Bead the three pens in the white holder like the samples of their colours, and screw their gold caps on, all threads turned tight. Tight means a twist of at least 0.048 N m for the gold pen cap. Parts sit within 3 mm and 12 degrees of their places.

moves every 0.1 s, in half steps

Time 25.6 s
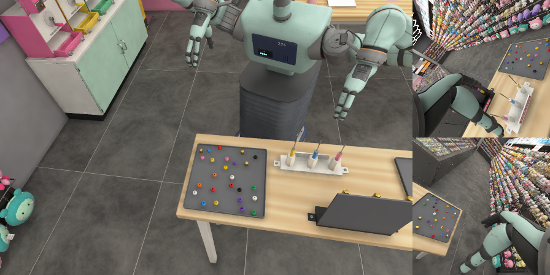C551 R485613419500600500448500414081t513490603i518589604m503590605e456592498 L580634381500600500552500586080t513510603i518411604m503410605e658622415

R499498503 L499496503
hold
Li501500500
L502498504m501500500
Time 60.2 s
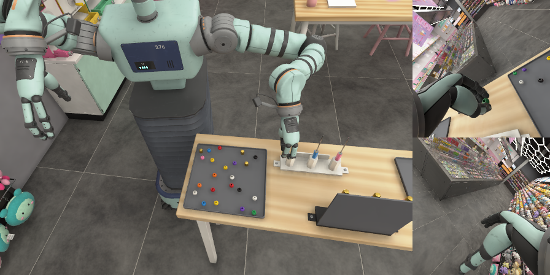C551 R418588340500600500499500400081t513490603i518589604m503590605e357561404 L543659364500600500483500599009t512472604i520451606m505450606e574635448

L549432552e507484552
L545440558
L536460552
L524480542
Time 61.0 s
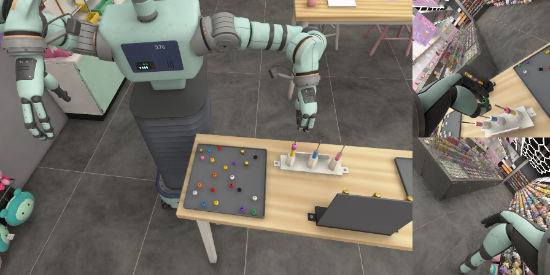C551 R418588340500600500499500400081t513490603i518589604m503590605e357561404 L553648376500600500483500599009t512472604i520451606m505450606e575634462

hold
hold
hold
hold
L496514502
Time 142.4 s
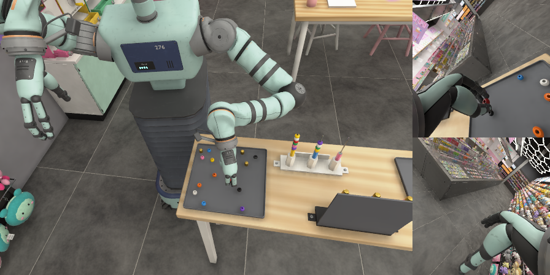C551 R418588340500600500499500400081t513490603i518589604m503590605e356561404 L502679353500600500474500597009t512473605i520452606m505451605e555655416

L587438505500498500500
L588442509
L590444513
L590446517e543446564
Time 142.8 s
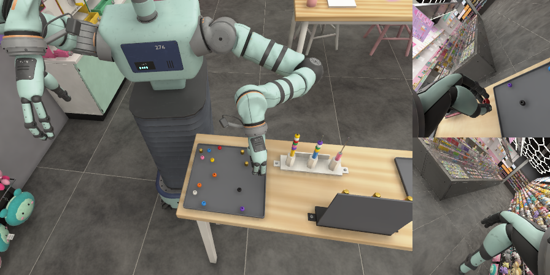C551 R418588340500600500499500400081t513490603i518589604m503590605e356561404 L522667355499600500474500596009t512473605i520452606m505451605e568641427

L590448522e533454566
L589448524e527458567
L588450527e520468566
L590452531499498498500e512486563
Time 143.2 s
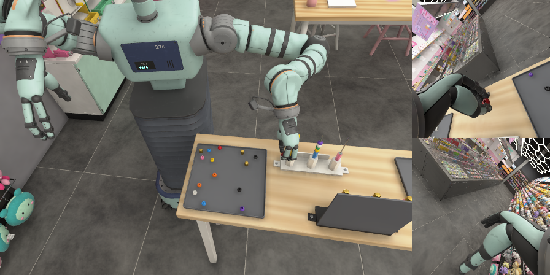C551 R418588340500600500499500400081t513490603i518589604m503590605e357561404 L540658359499600500474500597009t512473605i520452606m505451605e574632442

L590456537e506502559
L589460542e501518555
L585466544e498524547
L580474544502498499500e496522539
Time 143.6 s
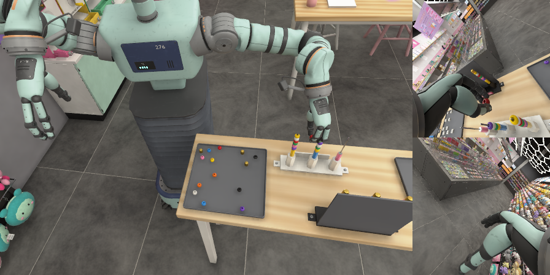C551 R418588340500600500499500400081t513490603i518589604m503590605e356561404 L562649368499600499473501596009t512473605i520452606m505451605e575635455

L563484539e495520527
L543492530
L521496517
L505498506
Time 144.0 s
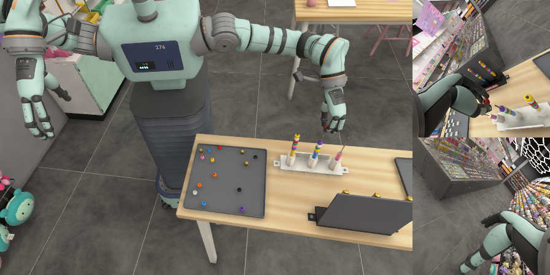C551 R418588340500600500499500400081t513490603i518589604m503590605e357561404 L570648373499600500473500596009t512473605i520452606m505451605e574638460

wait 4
L497496504
hold
L496496502
hold
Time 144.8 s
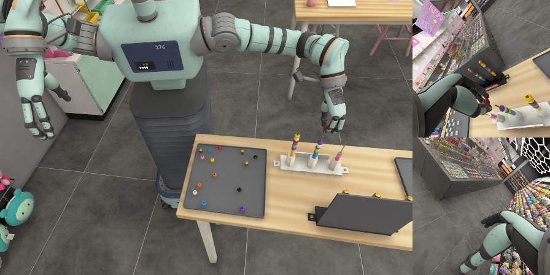C551 R418588340500600500499500400081t513490603i518589604m503590605e357561404 L570648373500600500473500596009t512473605i520452606m505451605e574638460

hold
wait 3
L498512501
L498528501
L498526501
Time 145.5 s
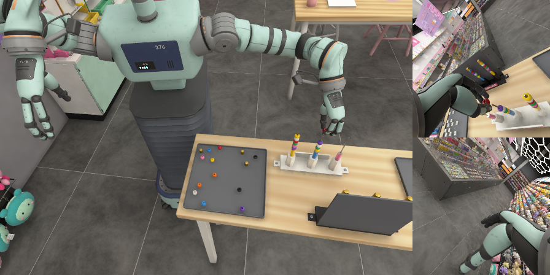C551 R418588340500600500499500400081t513490603i518589604m503590605e357561404 L570651373500600500473500596009t512473605i520452606m505451605e573640461

L498518501
L496514502
L497516504
L497524504
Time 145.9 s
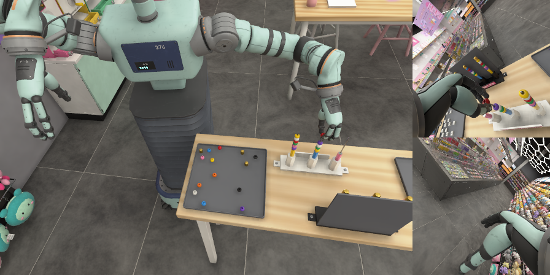C551 R418588340500600500499500400081t513490603i518589604m503590605e357561404 L570656373500600500473500596009t512473605i520452606m505451605e572644462

L499532503i500501500
L499524503t500499500
Lt500501500i500499500m500499500
L496498502t500502500i500499500m500498500
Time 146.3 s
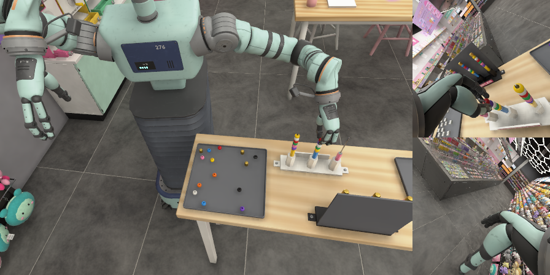C551 R418588340500600500499500400081t513490603i518589604m503590605e357561404 L570661373500600500473500596009t512473605i520452606m505451605e571647463

Lt500503500i500498500m500497500
Lt500503500i500497500m500497500
L499496503i500494500m500496500
Lt501500500
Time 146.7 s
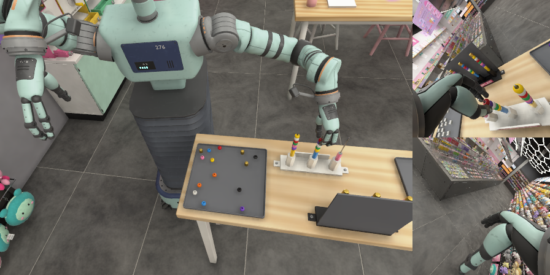C551 R418588340500600500499500400081t513490603i518589604m503590605e357561404 L570661373500600500473500596015t512476605i520449606m505448605e571647463

hold
L498482501i500499500
L498458501e509480491
L481442498499506498500e513466481
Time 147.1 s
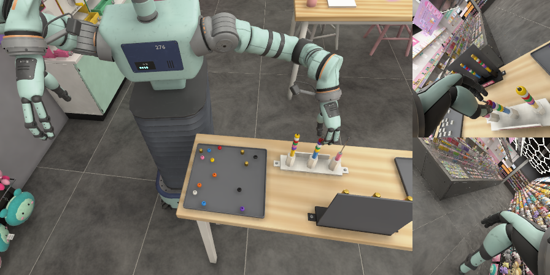C551 R418588340500600500499500400081t513490603i518589604m503590605e357561404 L570659373500600500473500596018t512476605i520445606m505446605e572645462

L452438487500520500500e516456473
L430456478500532500500e512466464
L421488473500536500500e504488461
L421512473500538500500
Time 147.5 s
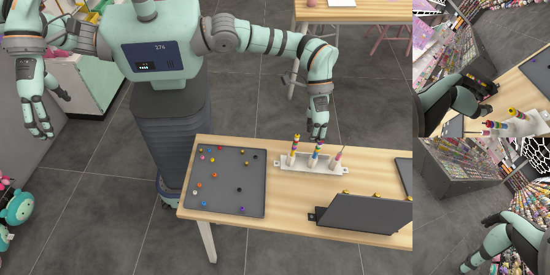C551 R418588340500600500499500400081t513490603i518589604m503590605e357562404 L557649368501600500493500600018t513476605i520445606m505446605e574638455

L424520476498538501500
L430522478499538503500
L433522481499540503500
L435522480498540501500e487528458
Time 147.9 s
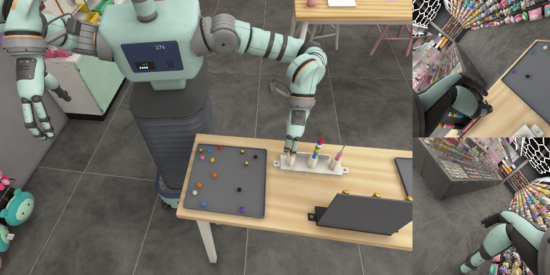C551 R418588340500600500499500400081t513490603i518589604m503590605e357561404 L542655363500600500522500598018t513476605i520445606m505446605e573640448

L435522480500538500500e483532455
L437522479500538500500e483526455
L440522480498538501500e481526456
L440522482499538503500e479528455
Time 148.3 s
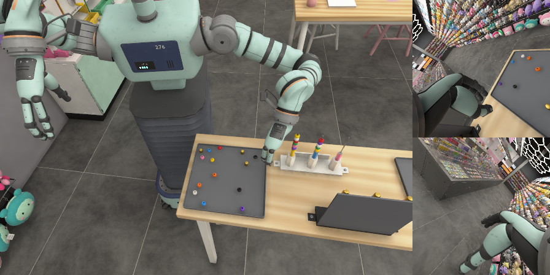C551 R418589340500600500499500400081t513490603i518589604m503590605e357561404 L528660358501600500549500587018t513476605i520445606m505446605e569646438

L440522482501538502500e475526452
L440522482500538500500e472526451
L440522482498538501500e469526453
L440522482498538501500e466526452
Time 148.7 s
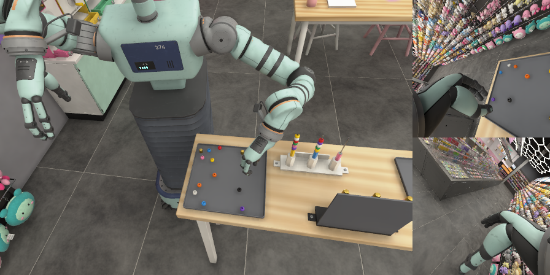C551 R418588340500600500499500400081t513490603i518589604m503590605e357561404 L517665354500600500570500572018t513476605i520445606m505446605e564651428

L440524482500538500500e463524449
L438524481500536500500e460524448
L435524480500536500500e456522448
L433528481500538500500e449522449
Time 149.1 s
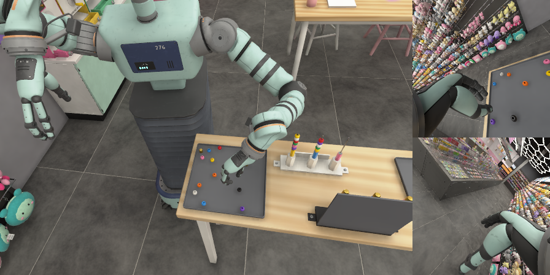C551 R418588340500600500499500400081t513490603i518589604m503590605e357561404 L502672349500600500589500546018t513476605i520445606m505446605e555656417

L432530479498538501500
L429534476498536501500
L424540476500536500500
L432540479500530500500
